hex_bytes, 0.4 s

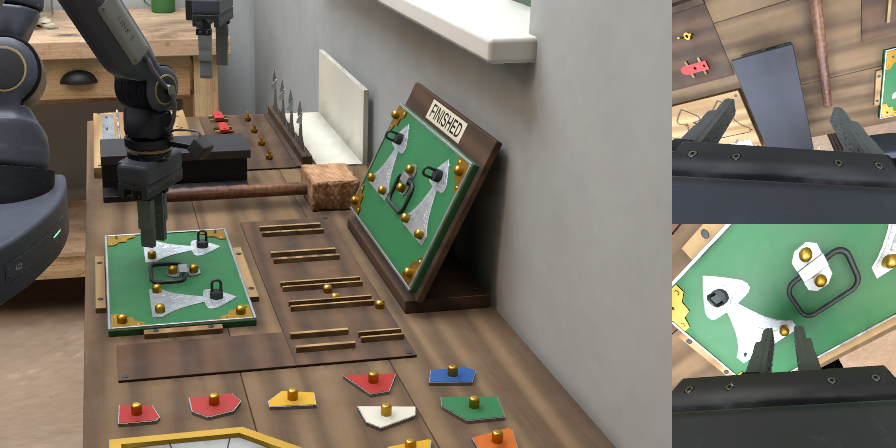R -264 545 1532, 0 100 0, -33 0 -94, 23. L -208 362 1903, 0 100 0, -13 0 -99, 110. Base. Camera 590, 0 32 95, 100 -1 0

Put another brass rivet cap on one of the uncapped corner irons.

C5B834738806800BACCB5805800802800800800000800800800
